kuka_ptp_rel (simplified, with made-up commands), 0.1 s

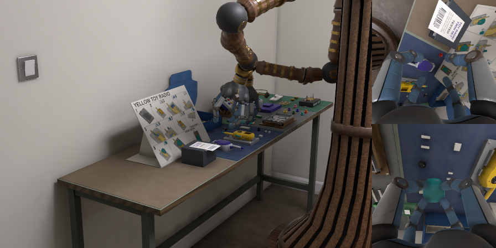R joints -20 -1 -9 102 0 -98 -24, 484 -19 62, 4 2 -100, 61 79 4, 53, tips 0 -37 178, 36 2 178, 2 36 177, -36 -2 177. L joints 79 79 -147 136 15 -69 -20, 391 353 168, 33 12 -94, 22 96 20, 80, tips 0 50 179, 50 0 179, 0 -50 179, -50 0 179. Torso joints 564. Base. Camera -688 2228 783, 54 -79 -28, -83 -56 -1

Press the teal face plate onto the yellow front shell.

R: PTP_REL {A1 -0.86, A2 -0.34, A3 -1.04, A4 1.46, A5 -0.10, A6 -0.11, A7 2.51}
R: GRIP(38.3)
L: PTP_REL {A1 -0.03, A2 0.00, A3 0.03, A4 -0.03, A5 0.05, A6 0.00, A7 -0.01}
L: GRIP(79.5)
